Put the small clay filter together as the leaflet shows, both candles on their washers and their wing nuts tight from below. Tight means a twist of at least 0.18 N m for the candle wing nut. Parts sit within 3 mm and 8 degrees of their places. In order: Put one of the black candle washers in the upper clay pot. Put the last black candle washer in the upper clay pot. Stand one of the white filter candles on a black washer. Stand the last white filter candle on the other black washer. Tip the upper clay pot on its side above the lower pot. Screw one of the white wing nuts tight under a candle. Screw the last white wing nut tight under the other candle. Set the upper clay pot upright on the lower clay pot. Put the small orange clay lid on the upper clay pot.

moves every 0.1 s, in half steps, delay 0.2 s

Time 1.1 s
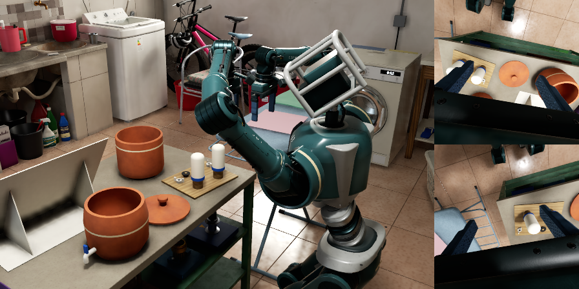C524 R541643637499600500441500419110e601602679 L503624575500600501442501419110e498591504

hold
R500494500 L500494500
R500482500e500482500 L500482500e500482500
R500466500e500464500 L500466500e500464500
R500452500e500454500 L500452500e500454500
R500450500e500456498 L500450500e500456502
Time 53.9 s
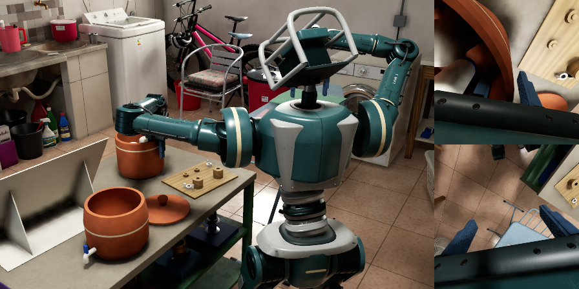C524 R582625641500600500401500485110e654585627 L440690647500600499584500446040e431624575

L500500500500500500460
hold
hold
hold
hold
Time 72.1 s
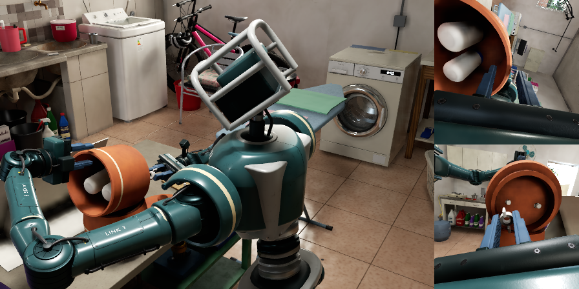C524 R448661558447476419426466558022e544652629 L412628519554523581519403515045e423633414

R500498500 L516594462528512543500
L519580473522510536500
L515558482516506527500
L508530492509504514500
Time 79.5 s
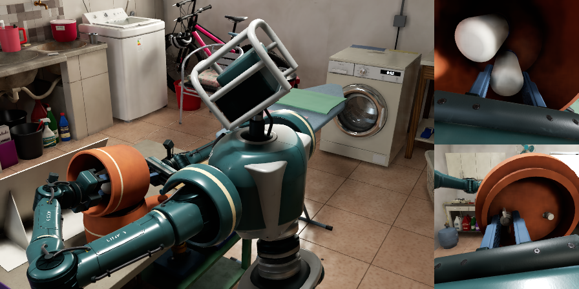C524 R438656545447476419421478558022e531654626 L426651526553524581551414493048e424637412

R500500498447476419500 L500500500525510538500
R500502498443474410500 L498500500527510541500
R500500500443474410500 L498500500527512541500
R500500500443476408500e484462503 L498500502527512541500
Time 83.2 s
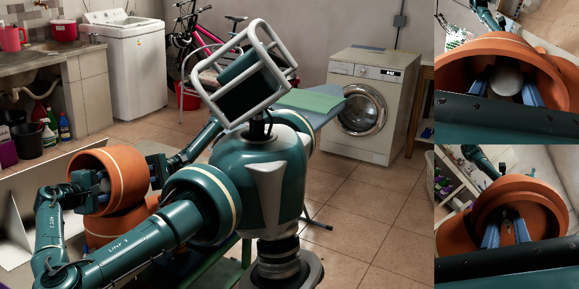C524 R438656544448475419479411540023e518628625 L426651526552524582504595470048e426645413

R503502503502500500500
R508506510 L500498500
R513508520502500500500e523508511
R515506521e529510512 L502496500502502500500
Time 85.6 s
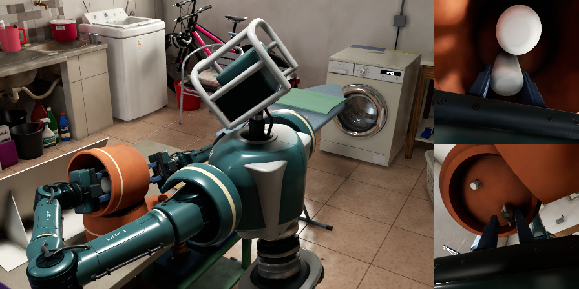C524 R441657549447477418517591463029e537657626 L427651526553524582472414543048e425636412

R500500500553522583500 L500498500441474410500e498484500
R502498498553522583500 L500498500442474412500
R500498498553524585500 L500498500441474410500
R500498498553524585500 L500500500441474409500
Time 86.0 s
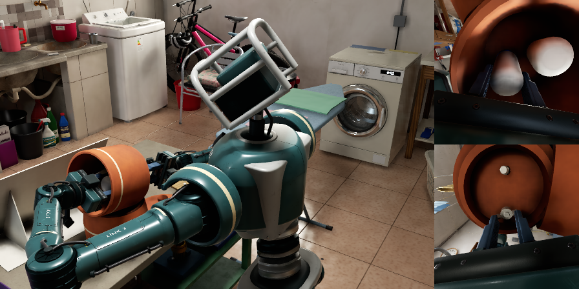C524 R441658549447477418455589504029e539664624 L427650526552524582423474557048e424633412

R500500500544520570500 L498498500450478423500
R502500502525510538500e503510495 L500498500473488459500
R502500500
R500500500500500502500
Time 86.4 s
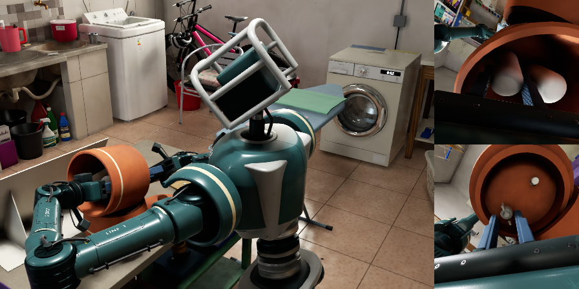C524 R441658549447477418423553535029e540669621 L427650526553524582417534543048e424632412

L500500500
hold
R497498497
R494496489
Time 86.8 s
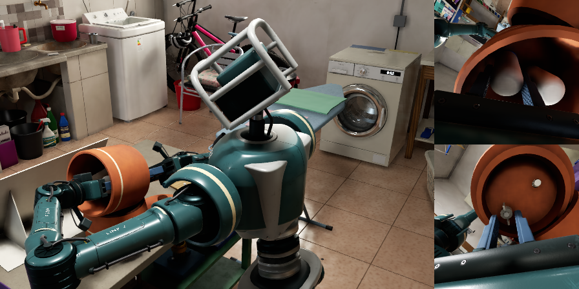C524 R441658549447477418422552535029e540669621 L427650526552524582417535543048e424632412

R489496480
R487494476
R487494480
R494498489
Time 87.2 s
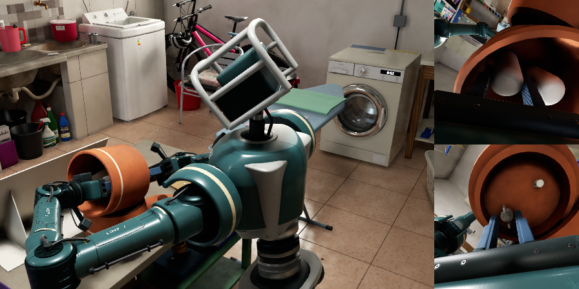C524 R440657546447477418422552535029e538670620 L427650526552524582417535543048e424632412

R497500497500500500483
hold
hold
hold
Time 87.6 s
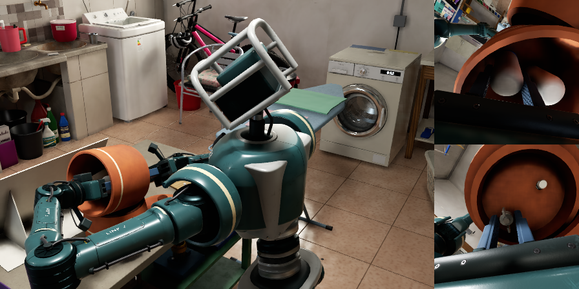C524 R438656544447477418422552535023e535670619 L427651526552524582417535543048e424632412

R500500500493498487500 L500498500511504512500
R500500500472488457500 L500498500534514550500
R500500500456480430500 L500498500554524580500
R500502500449478417500 L500500500564528595500
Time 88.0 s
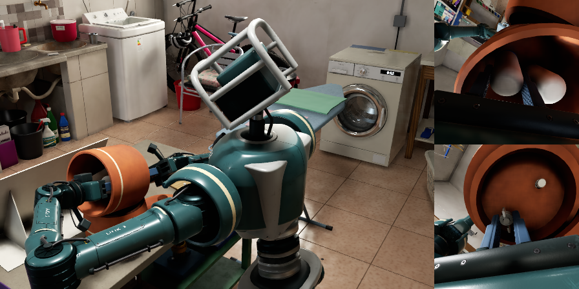C524 R438656544447477418426559531022e535670620 L427650526553523582416526547048e424632412

R500502500449478417500e490460519 L502500500564528595500e502504500
R500502500449478417500 L502498500564526595500
R500502500449478417500 L502498500566528596500
R500504500449478417500 L500498500566528596500
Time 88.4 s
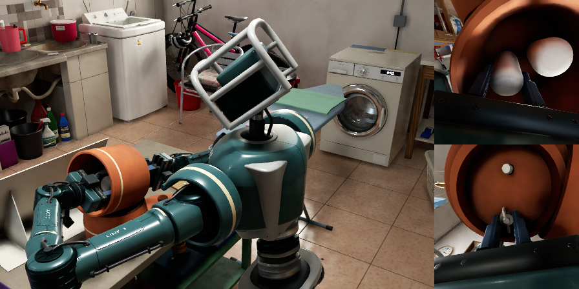C524 R438656544448476418479597485022e533662623 L427651526553523582443439554048e424634412

R498504500451478419500 L500498500564528595500
R498504500451476417500 L500498500564526595500
R500504500451476417500 L502498500564528595500e502504498
R502504500451476417500 L502498500564528595500
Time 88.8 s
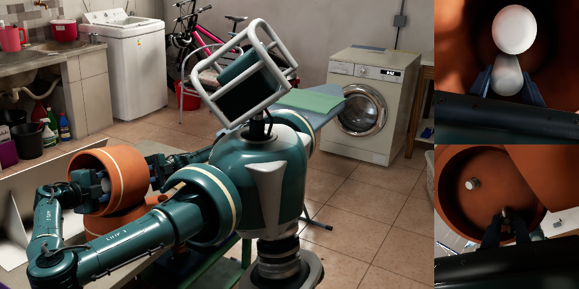C524 R438656544447476419540577451022e531656625 L427651526552524582512403520048e425637412

R500502500451478419500e486456509 L500498500566528594500
R500504500451478419500 L500498500565528592500
R500504500449476417500 L500496500566528594500
R500504500449476417500 L500498500564528595500
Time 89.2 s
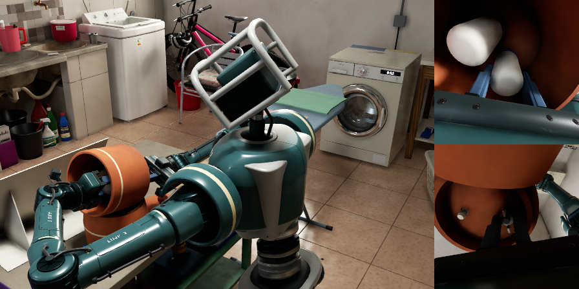C524 R438656544447476419577527442022e529650627 L427651526552524582567430477048e425638412

R500504500449476417500 L500496500566528596500
R500502500449478417500 L500498498566528594500e500506502
R502502500449478417500 L500498498566528594500
R500502500449478417500e484462500 L498498500566528594500
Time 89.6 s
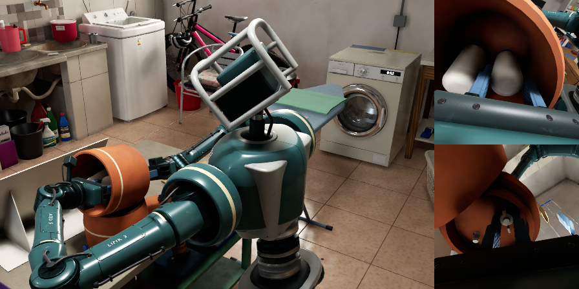C524 R438656544447476418579449464022e525642627 L427651526552524582581516444048e425641412

R500504500449478417500 L498498500566528594500
R500504500449478417500 L498496498566526596500
R500504502455482428500 L500496500557522582500
R500504502477490460500 L498496500530512545500
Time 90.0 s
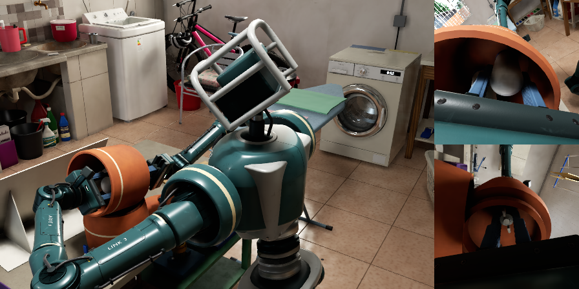C524 R438656544448476418536407505022e521635627 L427651526553524581532584455048e426645413

hold
L500498498
L500498498
hold
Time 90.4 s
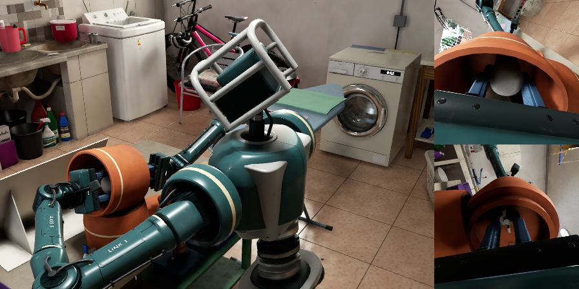C524 R438656544448475418519403517022e520634626 L427651526553524581511593465048e426646413

hold
R500500500500500500500
hold
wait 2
R500500500500500500500
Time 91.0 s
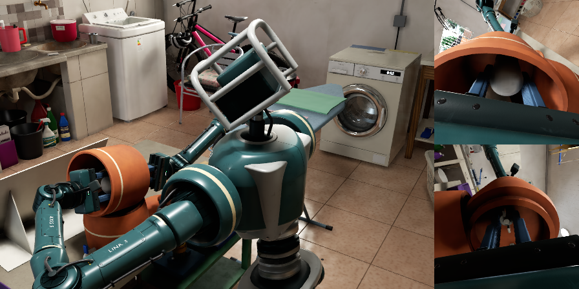C524 R438656544448475418519403517022e520634626 L427651526553524581512593465048e426646413

hold
L500498500502500500500
hold
hold
R500500500500500500510
R500500500500500500507
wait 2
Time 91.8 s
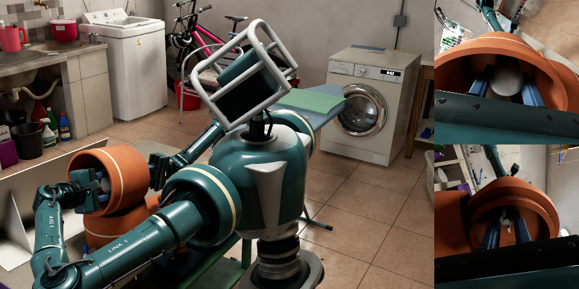C524 R437656544448475418519403517031e520634626 L426651526553524581511593465048e426646413

R505502505
R511506514504502499500
R514510519
R515508521
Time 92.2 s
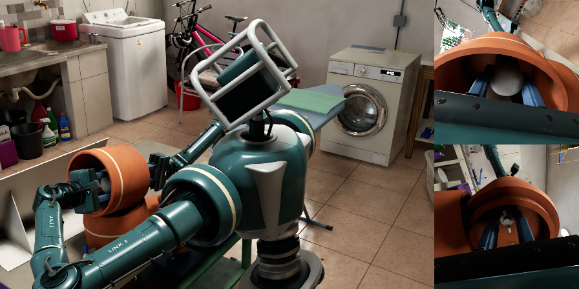C524 R438656544448475418519403517029e522633627 L426651526553524582512593465048e426646413

R512504518512504518500 L500500500487494478500
R506502509534512550500 L500500500463484443500
R502502502547520574500e513522503 L500500500445476418500
R500500500551522581500 L500500500441474409500
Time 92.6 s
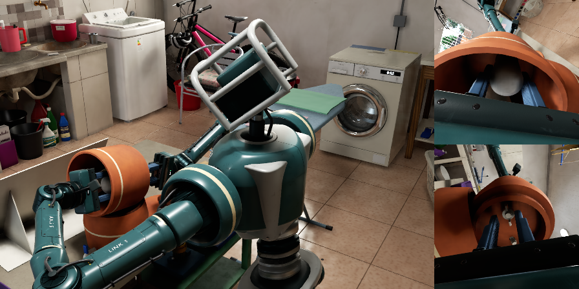C524 R441657548447477418523404512029e525633628 L427651526553524582517591462048e426645413

R500498500553522583500 L502500498439474407500
R500500500553522581500 L502498500439474409500
R500500500553522581500 L500498500439474409500
R500500500553522581500 L500500500439474407500e499482496
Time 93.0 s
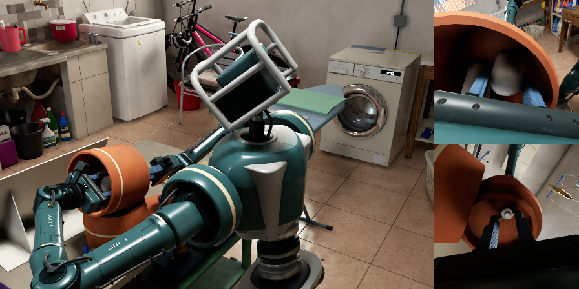C524 R441657548447477418570434474029e528639629 L427651526553523582571540443048e425643412

R500500500553522581500 L500500500439474407500
R500500500551522581500e512526497 L502498500439474409500
R500500500551522581500 L502498500439474407500
R500498500553522581500 L502500500439474409500
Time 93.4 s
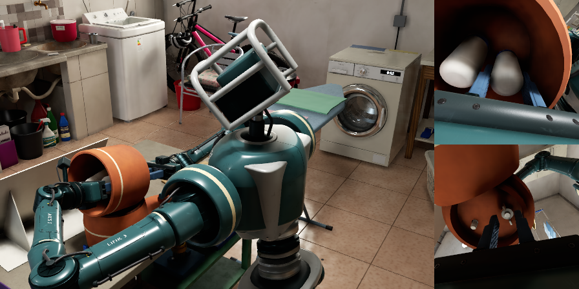C524 R441658548447477418584498446029e531646629 L427651526553523582582461458048e425640412

R500498500553522583500 L502500500439474407500
R500498500553522583500 L502498500439474407500
R500500498551524581500 L502498500439474407500
R502498498550522579500e510528492 L500498498439476409500
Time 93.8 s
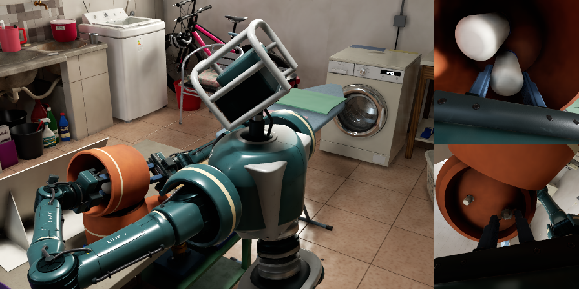C524 R441658548448477418555564447029e534652628 L427651526552524582539408502048e425638412

R502498500553522581500 L500498498439476407500
R500498500553522583500 L500498500439474407500
R500500500551522581500 L502498502439474407500
R500500500551524581500e508530488 L500498500439474407500
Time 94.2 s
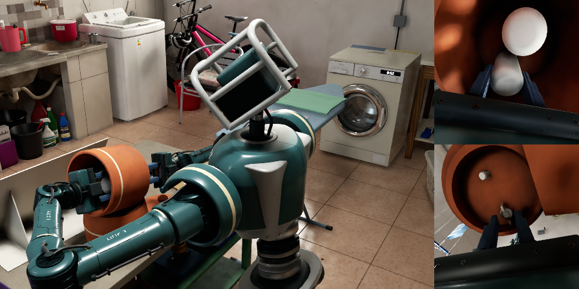C524 R441657548447477418490597479029e537660625 L427651526553524582461421548048e425635412

R500500500551524583500 L500498500439472407500
R500498500551522581500 L500498500439474409500e498486500
R500498500553522581500 L500500500439474407500
R500500500553524581500 L500500500439474407500
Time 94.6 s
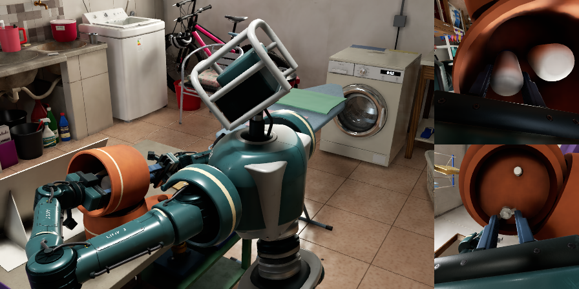C524 R441658548447477418442580515029e538665623 L427650526553524582421479557048e425634412

R500500500540518561500 L500500500454478430500
R500500500519508531500 L500498500478490466500
hold
R500500500 L500500500500500498500
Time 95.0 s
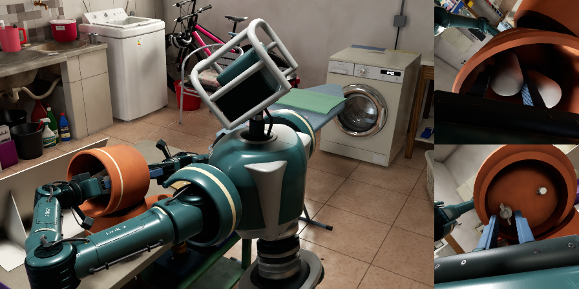C524 R441658548447477418416525548029e540672619 L427651526552524582423554533048e424632412

hold
hold
R496496491
R492494481
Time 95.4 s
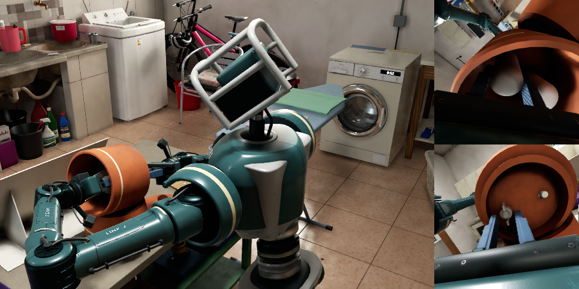C524 R441658548447477418415523548029e540672619 L427651526553524582424556533048e424632412

R489492476
R487494476
R491496486
R497500495500500500483
